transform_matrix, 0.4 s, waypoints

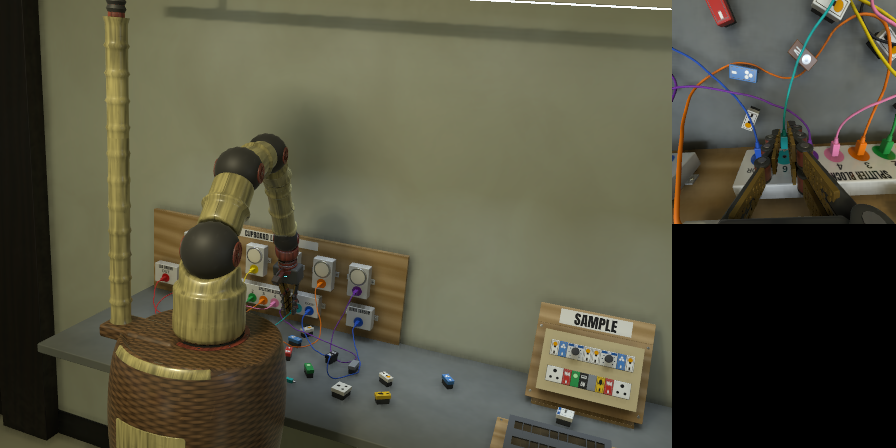R 761 120 88, 24 0 -97, 2 100 0, 11. Base. Camera -1086 -675 968, 91 32 -27, 35 -93 8
matrix: -0.971 0.016 0.240 0.761 0.015 1.000 -0.005 0.120 -0.240 -0.001 -0.971 0.088; gripper: 0.011
base: 0.000 0.000 0.000

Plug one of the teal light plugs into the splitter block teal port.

matrix: -0.971 0.002 0.239 0.776 0.001 1.000 -0.003 0.117 -0.239 -0.003 -0.971 0.086; gripper: 0.000
